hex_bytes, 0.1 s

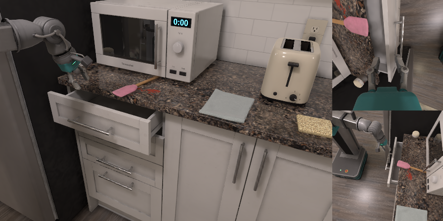R -275 329 769, 25 92 30, -42 39 -82, 36. Camera 1318, 2 49 87, 100 -3 0

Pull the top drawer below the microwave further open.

7F68308718008008007D0
